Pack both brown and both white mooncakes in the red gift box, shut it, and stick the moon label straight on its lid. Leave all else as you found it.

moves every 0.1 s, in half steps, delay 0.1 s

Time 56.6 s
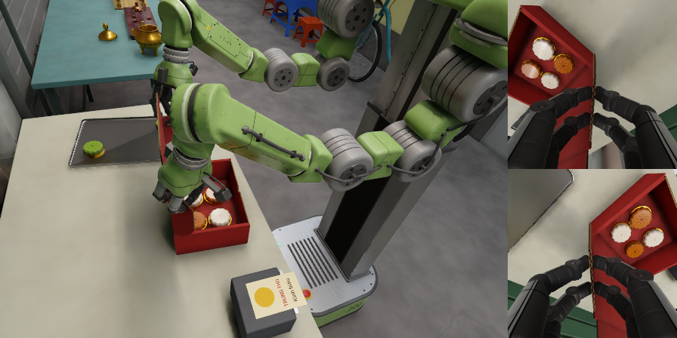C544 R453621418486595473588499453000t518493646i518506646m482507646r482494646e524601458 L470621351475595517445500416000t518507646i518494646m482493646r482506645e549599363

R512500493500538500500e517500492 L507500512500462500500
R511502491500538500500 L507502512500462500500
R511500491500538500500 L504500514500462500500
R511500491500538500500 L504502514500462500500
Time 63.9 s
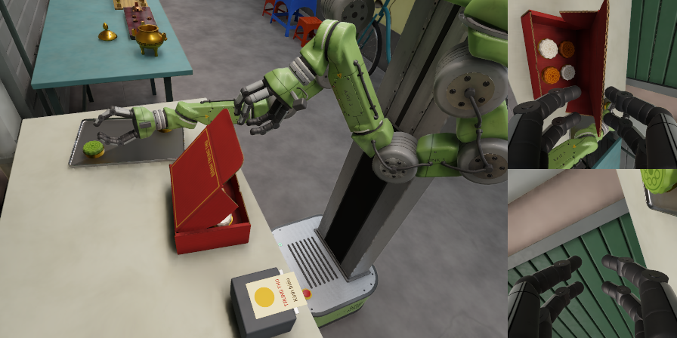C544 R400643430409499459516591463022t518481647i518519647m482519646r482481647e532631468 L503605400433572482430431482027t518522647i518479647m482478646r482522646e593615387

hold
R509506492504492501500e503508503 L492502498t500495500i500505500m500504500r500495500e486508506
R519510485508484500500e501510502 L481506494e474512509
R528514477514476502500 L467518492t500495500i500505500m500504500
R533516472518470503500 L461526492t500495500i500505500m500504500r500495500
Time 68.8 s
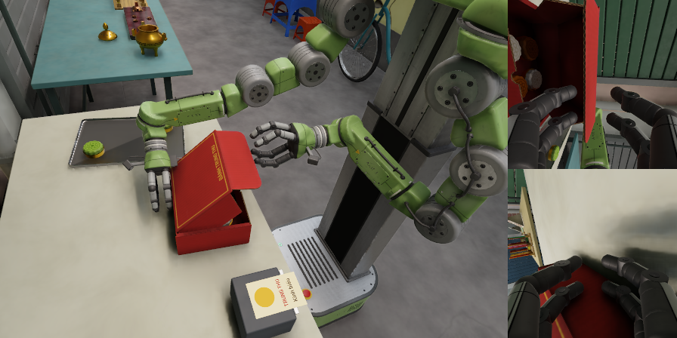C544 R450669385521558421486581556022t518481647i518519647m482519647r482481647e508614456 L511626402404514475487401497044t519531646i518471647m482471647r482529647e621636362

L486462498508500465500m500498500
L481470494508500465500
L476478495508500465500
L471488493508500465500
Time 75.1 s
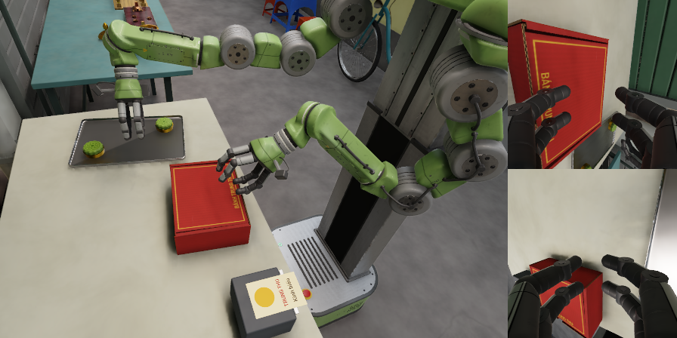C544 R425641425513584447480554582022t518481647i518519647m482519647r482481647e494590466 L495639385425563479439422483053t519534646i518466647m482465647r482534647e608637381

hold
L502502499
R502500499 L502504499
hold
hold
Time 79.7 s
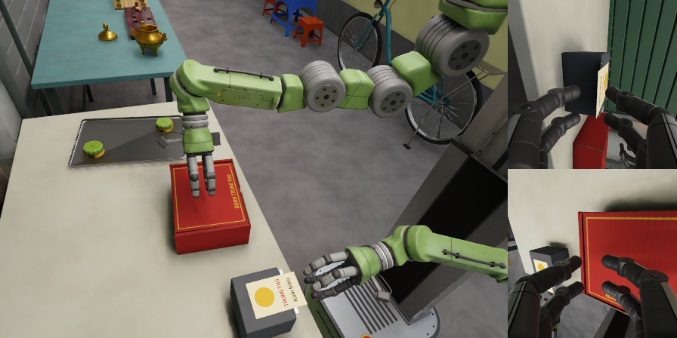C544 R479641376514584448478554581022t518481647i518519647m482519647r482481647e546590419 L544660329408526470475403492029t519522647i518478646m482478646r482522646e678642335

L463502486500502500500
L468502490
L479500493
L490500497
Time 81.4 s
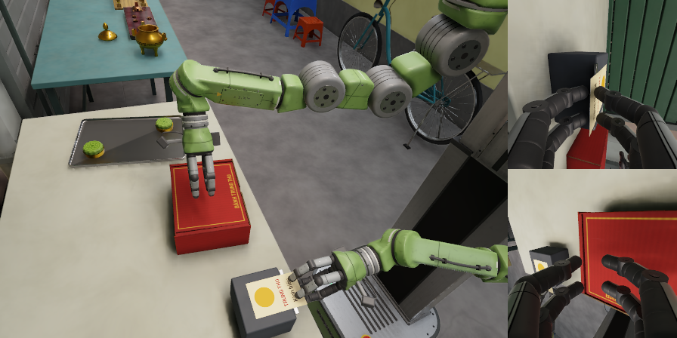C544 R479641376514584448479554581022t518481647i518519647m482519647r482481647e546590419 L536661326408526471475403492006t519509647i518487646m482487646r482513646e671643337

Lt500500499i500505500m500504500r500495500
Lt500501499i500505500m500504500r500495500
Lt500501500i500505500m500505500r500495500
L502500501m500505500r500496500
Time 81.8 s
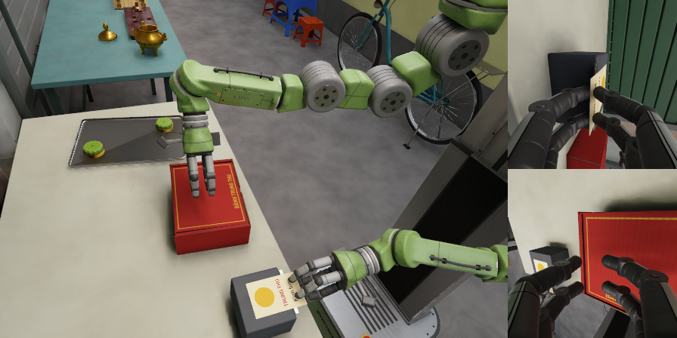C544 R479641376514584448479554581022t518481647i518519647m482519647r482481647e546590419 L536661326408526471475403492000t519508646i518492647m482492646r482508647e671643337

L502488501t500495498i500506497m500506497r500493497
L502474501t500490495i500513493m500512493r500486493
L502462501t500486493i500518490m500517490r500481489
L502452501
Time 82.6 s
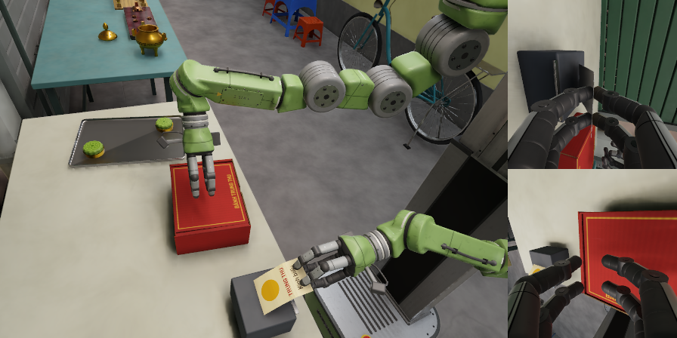C544 R479641376514584448478554581022t518481647i518519647m482519647r482481647e546590419 L536646327408528471473404492000t519506646i518495646m482494645r482505646e669642338

L431466557504504487500
L425474562504504489500
L425478564504504489500
L425478564504504489500
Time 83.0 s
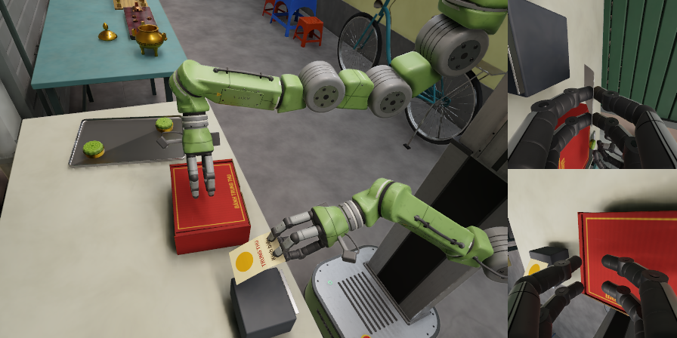C544 R478641376514584448479554581022t518481647i518519647m482519647r482481647e546590419 L520638340411537474464407490000t519506646i518495646m482494645r482505646e650640340

L428480561504506489500
L433482556504506489500
L451486541503504490500
L470492526
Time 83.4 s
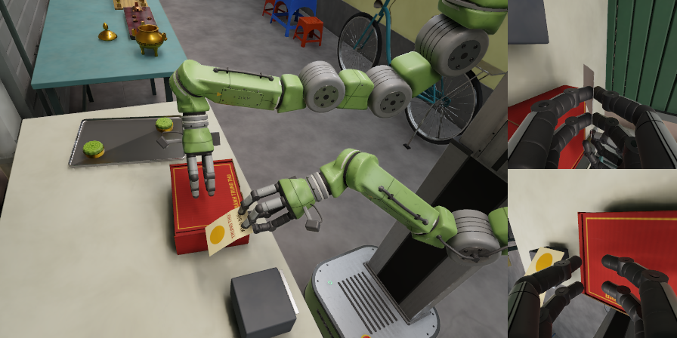C544 R478641376514584448479554581022t518481647i518519647m482519647r482481647e546590419 L504634352414545478456411489000t519506646i518495646m482494645r482505646e629635346

L488496511
hold
hold
hold
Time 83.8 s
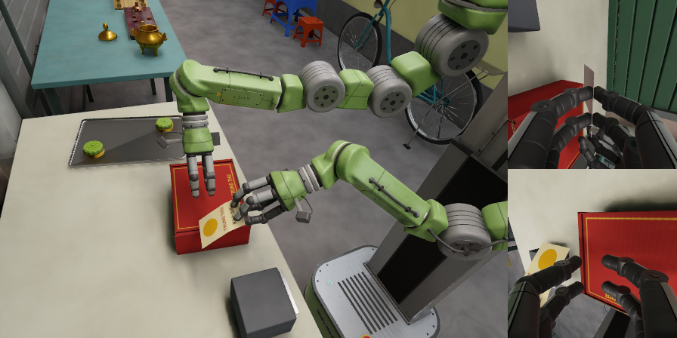C544 R479641376514584448478554581022t518481647i518519647m482519647r482481647e546590419 L501633355414547479455411489000t519506646i518495646m482494645r482505646e624632348

B500499500
B500493500
B501481500
B501468500
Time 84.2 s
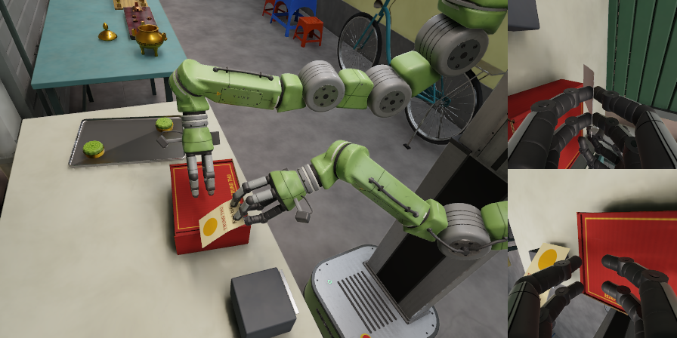C544 R478640377514584448478554581022t518481647i518519647m482519647r482481647e546590420 L501633356414546479455411488000t519506646i518495646m482494645r482505646e624632349

B501458500
B502452500
B502449500
B502451500
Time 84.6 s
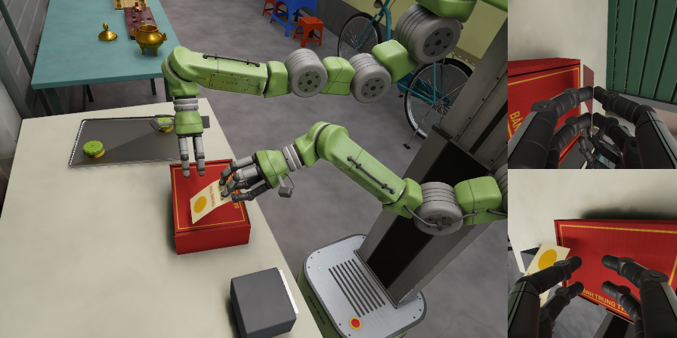C544 R469641395514584448479554581022t518481647i518519647m482519647r482481647e539590435 L492633374414546479455411489000t519506646i518495646m482494645r482505646e616632364

B501458500
B501467500
B501478500
hold
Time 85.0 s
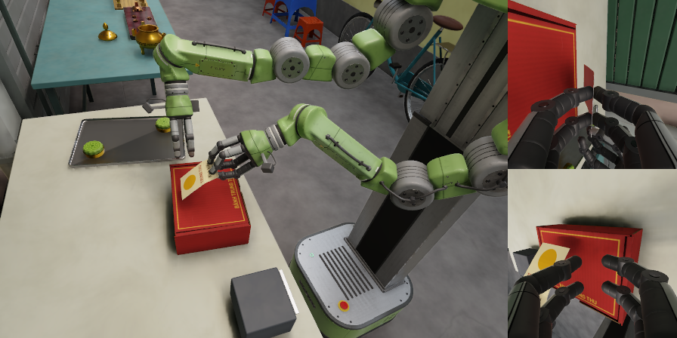C544 R462641411514584447479554581022t518481647i518519647m482519647r482481647e531590452 L484633389414547479455411489000t519506646i518495646m482494645r482505646e608632381

hold
hold
hold
hold
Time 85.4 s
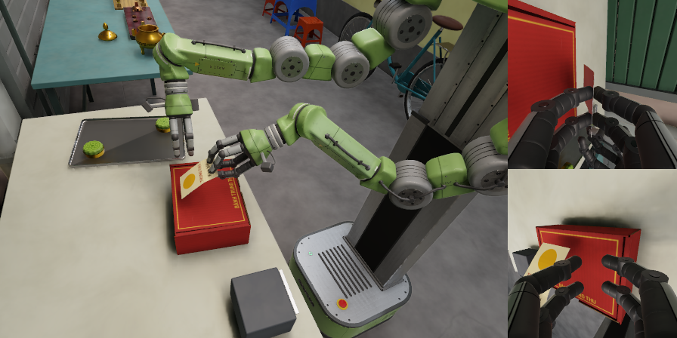C544 R462641411514584448478554581022t518481647i518519647m482519647r482481647e530590454 L484633389414546479455411488000t519506646i518495646m482494645r482505646e607632383

hold
hold
hold
hold
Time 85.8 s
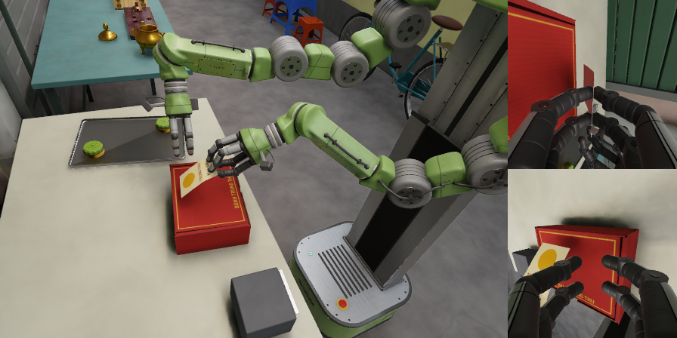C544 R461641412514584448479554581022t518481647i518519647m482519647r482481647e529590454 L484633390414546479455411489000t519506646i518495646m482494645r482505646e607632383

hold
R506502487 L502514501501500496500
R512506470 L504532501503500490500
R522512446500502500500 L506544500503502484500
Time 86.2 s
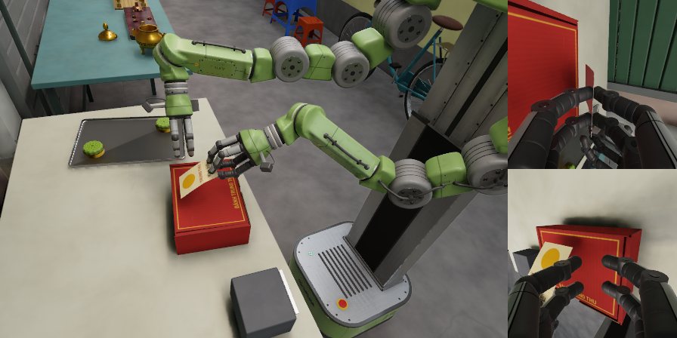C544 R462641409514584448479554581022t518481647i518519647m482519647r482481647e530590454 L484635390415548479453413488000t519506646i518495646m482494645r482505646e607632383

R530514426 L510548501504502480500
R535516412 L514550502505500478500
R535518412499502502500 L516552503505500478500
R528530427 L516544503504500482500
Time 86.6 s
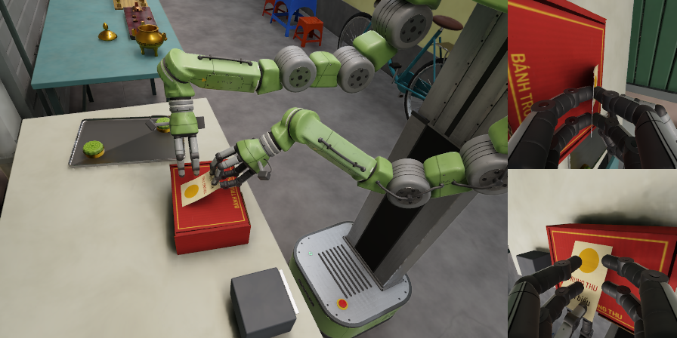C544 R468644393513584448479554582022t518481647i518519647m482519647r482481647e534594447 L486646390423561481441421486000t519506646i518495646m482494645r482505646e606632383

R520540445498502499500e510526476 L516534503504500489500e498496499
R512538470 L510520503502500494500
R506530489
R503522499
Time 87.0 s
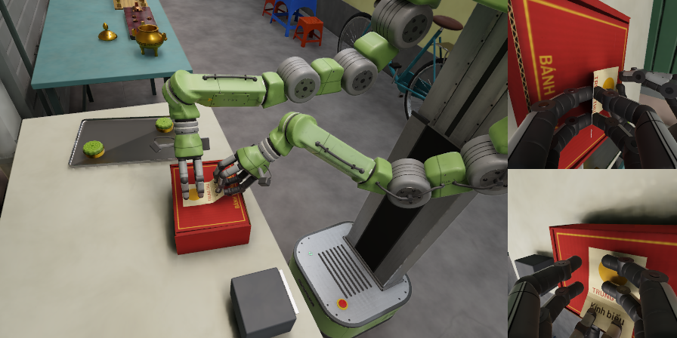C544 R471652383513584447480555581022t518481647i518519647m482519647r482481647e536599442 L489652391428567482435426484000t519506646i518495646m482494645r482505646e606631383

R504514501m500501500
R504512501 Lt500487493m500515492r500483491
Ri500503501m500504501
Ri500504501
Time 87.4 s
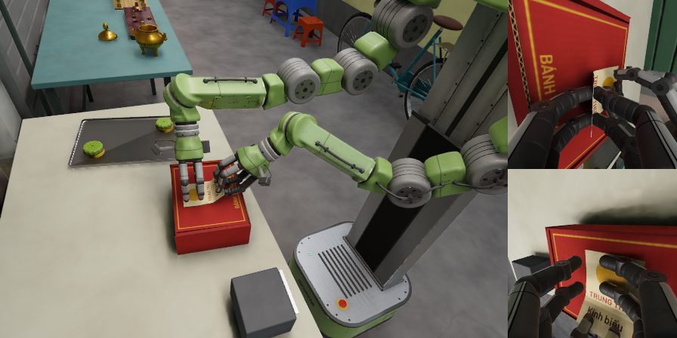C544 R471653383513584447480555581020t518481647i518516646m482516645r482481647e536600442 L489652391428567482435426484000t519506646i518495646m482494645r482506646e606631383

Ri500505501m500506502
Ri500506501m500507502 Lt500491495i500513493m500512494r500487493
Ri500507502 L503498499t500497498i500504498m500504498r500495498
Rm500508503 L503496499t500501500i500499500m500499500r500501500
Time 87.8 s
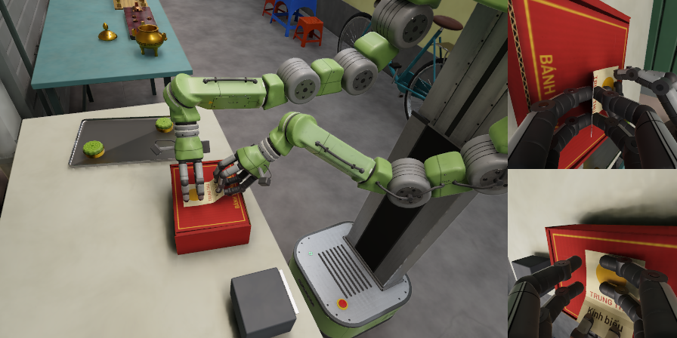C544 R471653383513584447480555581020t518480647i518516645m482516645r482481647e536599442 L489652391428567482435426484000t519506646i518495646m482494646r482506646e606631383

Ri500507502m500508503 L503496499t500501500i500499500m500499500r500501500
Ri500508502m500509503 L502496501t500502500i500498500m500499500r500502500
Rm500509503 L502496501t500503500i500498499m500498499r500502499
Rm500510503 L503496499t500506500i500494499m500495499r500506499
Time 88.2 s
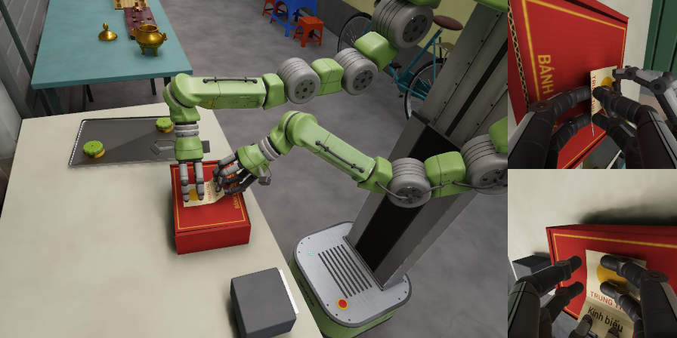C544 R471653383513584447480555581021t518480647i518518646m482517646r482481647e536599442 L489651391428567482435426484001t519508646i518491647m482492646r482508646e605631383

Ri500508503 Lt500510501i500489499m500490500r500511500
Ri500508503m500510503 Lt500509501i500489499m500490501r500510501
Ri500509503m500511503 Li500491499
Rm500511503
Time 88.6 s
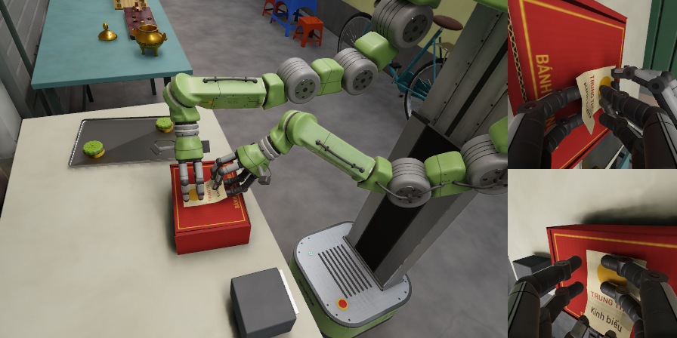C544 R471653383513584447480555581022t518480647i518518646m482517646r482481647e536599441 L488651391428567483435425485020t519517646i518481647m482484646r482516646e605631383

Rm500511503
Rm500512503 Li500499499
Ri500509502 Li500500499
Li500501499
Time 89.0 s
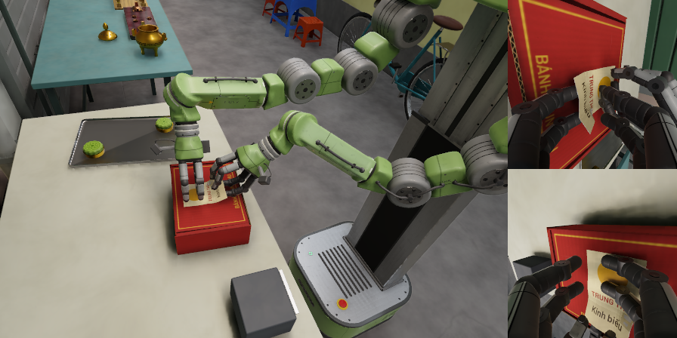C544 R471653383512584447480555581022t518480647i518519646m482518646r482481647e536599442 L488650391427567483435425485026t519519647i518477647m482480646r482519646e605631383

Ri500509502m500512503 Li500501499
Li500502499
L504502501
L506500502i500503500
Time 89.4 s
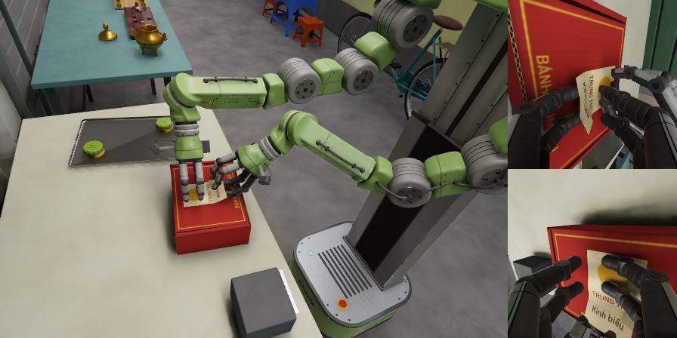C544 R471652383512584447480555581023t518480647i518519646m482519647r482481647e536599441 L489650391427567483435425484025t519519647i518478646m482480646r482519646e605631383

Ri500509502m500512502 L510500503
L512500502
Rm500513502 L512500502
L513500504
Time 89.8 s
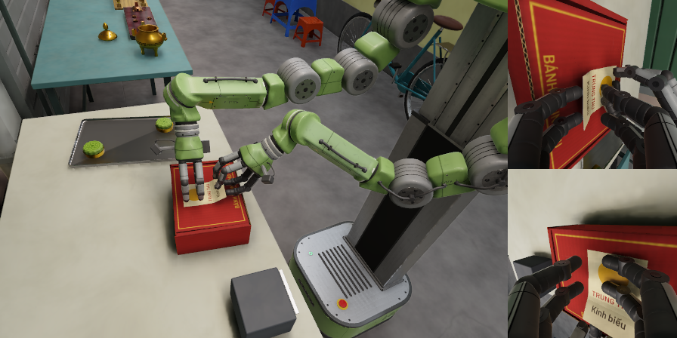C544 R471652383512584447480555581023t518480647i518519646m482519647r482481647e536599441 L490650391428567482435425484023t519519647i518480646m482480646r482519646e607631383

L513500504
Ri500509503 L516496503
L522494505
L529492507
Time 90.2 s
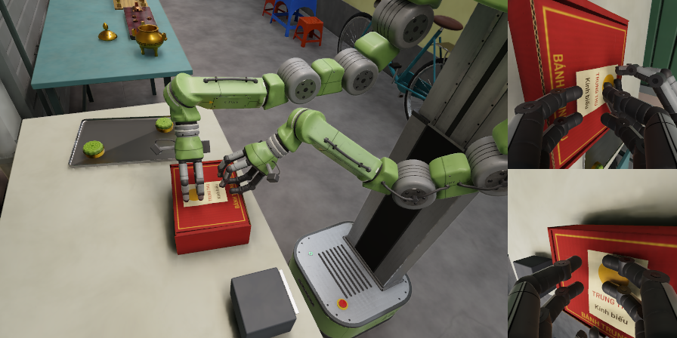C544 R471652383512584447480555581023t518480647i518520647m482520646r482481647e536599441 L494649392428567482435425484023t519519647i518481646m482480646r482519646e609632383

L535486509
L535486509
Rm500511503 L527490507
L514494502
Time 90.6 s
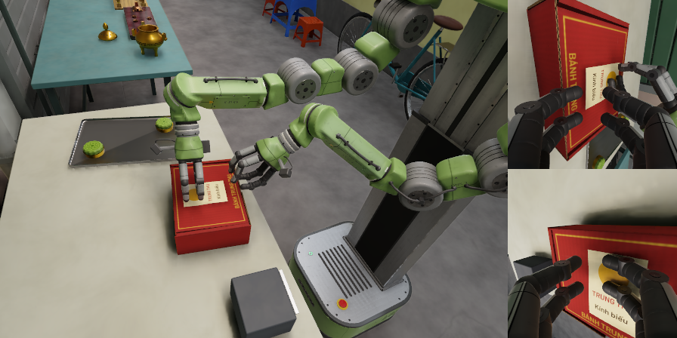C544 R471652383512584447480555581023t518480647i518520647m482520646r482481647e536599441 L500646394428567482435425484023t519519647i518481646m482480646r482519646e614633382

Ri500508502 L504500501
hold
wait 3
Rm500510503
hold
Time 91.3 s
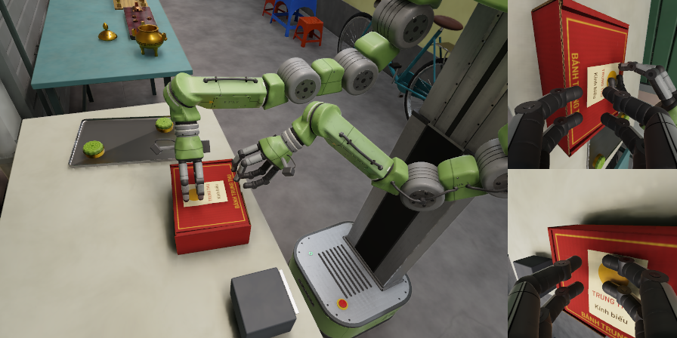C544 R471652383512584447480555581023t518480647i518520647m482520647r482481647e536599441 L502645394428567482435426484023t519519647i518481646m482480646r482519646e615633382

L497502501
Ri500508501m500510502
L500502500
hold
R503506503 L506498496
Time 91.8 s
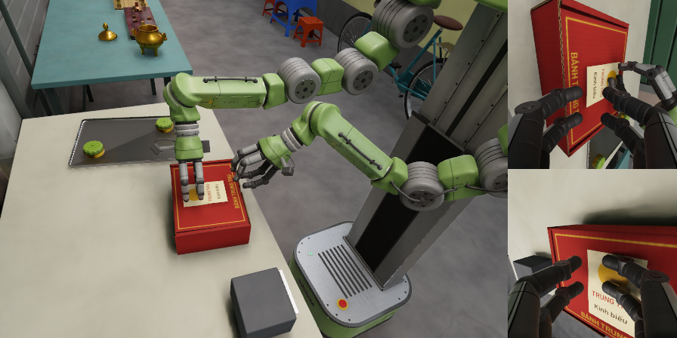C544 R471652383512584447480555581023t518480647i518520646m482519647r482481647e536599441 L502645394428567482435426484023t519519647i518481646m482480646r482519646e615633382

R503492503 L512494489
R521482507i500507502 L524486478
R552478515i500503501 L541476463
R570490518i500495499m500495499 L553468454
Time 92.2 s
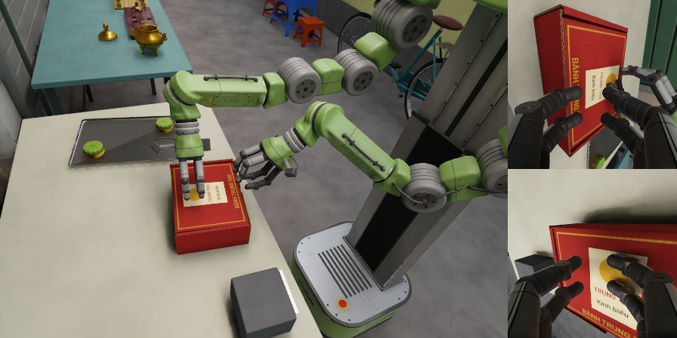C544 R472651383513584447480555581029t518480647i518525648m482526648r482481647e538599442 L503645392428567482435426484023t519519647i518481646m482480646r482519646e617633381

R564510517i500493499m500491498 L556466451
R541522509i500494499 L545472458
R516524503 L529484469
R502520501 L514492483
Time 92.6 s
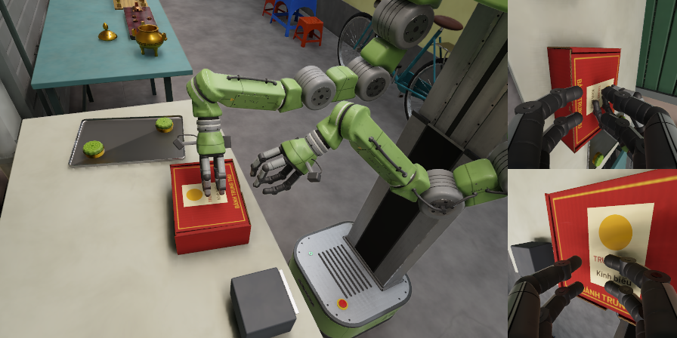C544 R485651387512584447480555581025t518480647i518521647m482522647r482481647e549606446 L515637382427566483435425484023t519519647i518481646m482480646r482519646e625634377

L506498496
R504498501i500501500
R504482501
R502468501
